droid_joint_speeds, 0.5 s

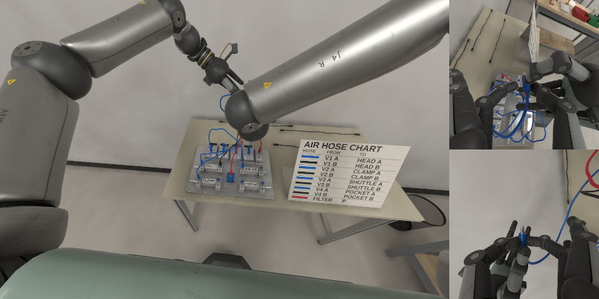R joints 131 3 -123 119 -73 -48 41, 634 -12 1265, 96 7 -26, -27 24 -93, 6, tips 0 -14 129, 23 78 145, 0 10 131, -23 79 145. L joints 106 25 -91 65 -65 49 159, 634 2 1273, -11 -74 -66, -97 -8 25, 21, tips 0 20 145, 23 -101 131, 0 -18 146, -23 -103 129. Torso joints 832. Base. Head 6 49. Camera 134 9 1555, 65 7 -76, 10 -99 0

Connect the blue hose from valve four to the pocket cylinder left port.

[0.00, 0.00, 0.00, 0.00, 0.00, 0.00, 0.00, 1.00, 0.000, 0.000, 0.000, 0.000, 0.000, 0.000, 0.000, 0.000, 0.000, 0.000, 0.000, 0.000, 0.00, 0.00, 0.00, 0.00, 0.00, 0.00, 0.00, 0.90, 0.000, 0.004, 0.000, 0.000, 0.000, 0.000, 0.000, 0.012, 0.000, 0.000, 0.000, 0.000, 0.000, 0.000, 0.000, 0.000, 0.00, 0.00]
